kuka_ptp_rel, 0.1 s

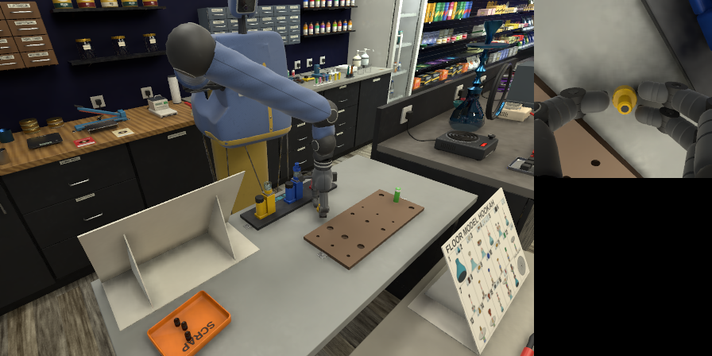R joints 107 16 -122 112 -60 5 30, 652 5 9, -1 0 -100, -89 46 0, 29, tips 0 -26 158, 15 25 160, -15 25 160. Torso joints 687. Base. Camera 1379 -538 640, -80 37 -48, 44 89 -5

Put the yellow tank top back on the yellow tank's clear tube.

PTP_REL {A1 -0.08, A2 0.01, A3 -0.06, A4 -0.02, A5 0.05, A6 -0.08, A7 -0.03}
GRIP(27.1)
